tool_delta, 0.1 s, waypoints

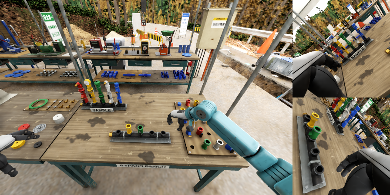R 162 504 388, -1 100 0, -61 -1 79, 42, tips 15 18 125, 24 76 125, 6 75 125. L -431 390 181, -1 97 26, 3 26 -97, 96, tips 15 12 123, 21 -106 124, 4 -106 125. Base. Head -8 38. Camera 620, 0 61 79, 100 0 0

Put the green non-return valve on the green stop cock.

R427454509501499502499t500500500i500500500m500500500 L500501500500500500500 B500500500 E504500
